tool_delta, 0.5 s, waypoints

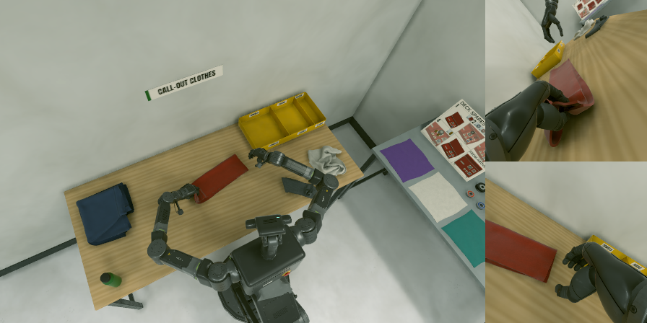R 128 1598 846, -23 97 -2, -53 -11 84, 44, tips 14 18 124, 21 77 125, 4 77 125, -13 77 122, -27 79 109. L -218 1718 673, 26 94 20, -75 33 -58, 0, tips 12 -45 121, 21 -59 126, 4 -60 126, -13 -53 122, -27 -54 109. Base. Camera 1736, 3 88 47, 100 -4 0

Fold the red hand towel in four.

R500500500500500500501t500500500i500500500m500500500r500500500l500500500 L499482458487501500500t507470483i499522490m501513494r500501499l500500500 B500500500
